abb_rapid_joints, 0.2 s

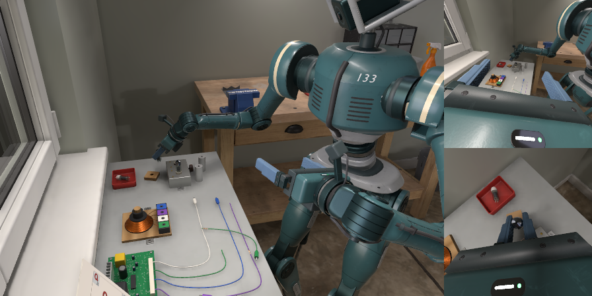R joints -19 33 30 104 11 -67 -137, 346 -615 99, 38 -55 -75, -83 -56 -1, 20. L joints 43 31 -25 92 127 -83 107, 445 80 402, -25 -97 -8, -94 26 -23, 110. Torso joints 433. Base. Camera 942 443 757, -59 -66 -47, -75 66 0
T_ROB_R: MoveAbsJ [-18.7,33.2,29.5,103.5,11.0,-67.4,-136.6], vmax, fine, tool0;
T_ROB_R: g_MoveTo 19.7;
T_ROB_L: MoveAbsJ [43.3,31.3,-24.7,91.8,127.0,-82.8,106.9], vmax, fine, tool0;
T_ROB_L: g_MoveTo 110.0;
Set_torso [433.4];
Set_base [0.0,0.0,0.0];

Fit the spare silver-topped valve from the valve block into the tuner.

T_ROB_R: MoveAbsJ [-28.1,29.6,35.1,113.5,12.9,-68.4,-137.4], vmax, fine, tool0;
T_ROB_R: g_MoveTo 9.8;
T_ROB_L: MoveAbsJ [43.2,31.3,-24.7,91.8,126.9,-82.8,106.8], vmax, fine, tool0;
Set_base [-0.2,0.1,0.0];
